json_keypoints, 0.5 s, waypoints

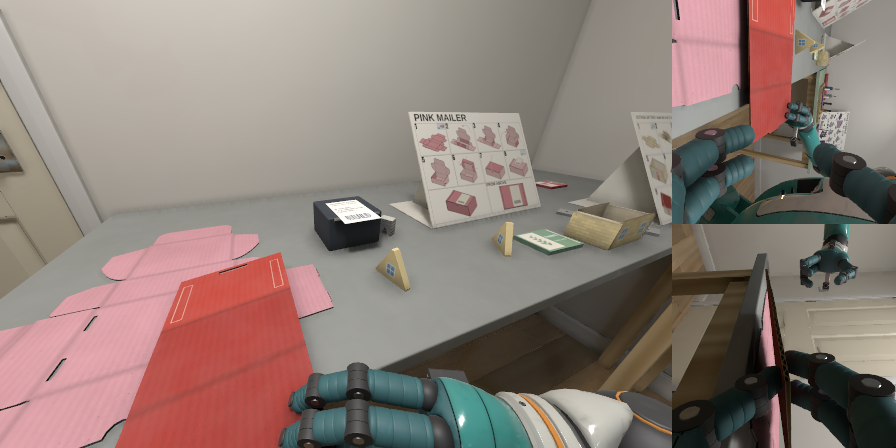R 289 20 838, 9 100 -1, -1 1 100, 0, tips 0 -8 145, 12 6 147, -12 7 146. L 245 301 919, 31 -90 -31, 10 -29 95, 40, tips 0 29 145, 12 -28 147, -12 -29 146. Base. Head -1 25. Camera 199 -1 1048, 91 -1 -42, -1 -100 0
{"right": {"points": [278.3, -99.7, 839.0, 289.4, 19.7, 827.8, 289.2, 19.9, 847.8], "thumb": [0.0, -7.5, 144.9], "index": [11.5, 5.9, 146.5], "middle": [-11.5, 7.2, 145.9]}, "left": {"points": [208.1, 408.9, 956.2, 248.2, 292.2, 947.8, 242.4, 309.8, 890.7], "thumb": [0.0, 28.9, 145.3], "index": [11.5, -28.0, 146.7], "middle": [-11.5, -28.6, 146.4]}, "base": [0.0, 0.0, 0.000], "head": [-0.013, 0.437]}

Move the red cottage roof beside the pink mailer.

{"right": {"points": [278.3, -99.8, 829.8, 289.4, 19.6, 818.7, 289.2, 19.8, 838.8], "thumb": [0.0, 12.1, 134.3], "index": [11.5, -15.0, 134.5], "middle": [-11.5, -8.0, 138.3]}, "left": {"points": [208.1, 408.9, 956.2, 248.2, 292.1, 948.0, 242.3, 309.8, 890.4], "thumb": [0.0, 28.9, 144.9], "index": [11.5, -27.7, 146.0], "middle": [-11.5, -28.3, 146.4]}, "base": [0.1, 0.2, 0.000], "head": [-0.003, 0.437]}
